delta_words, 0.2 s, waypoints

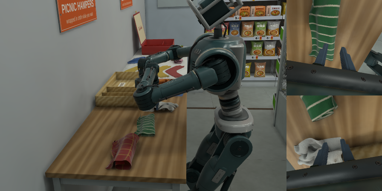R -13 618 1674, 0 100 -1, -99 0 14, 32. L 26 596 1474, 0 100 0, 99 0 -14, 32. Base. Camera 706, -1 34 94, 100 4 0

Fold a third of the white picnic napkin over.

R right 4 away 5 tipaway 0 L right 7 up 1 away 4 tipaway 0 B500500500
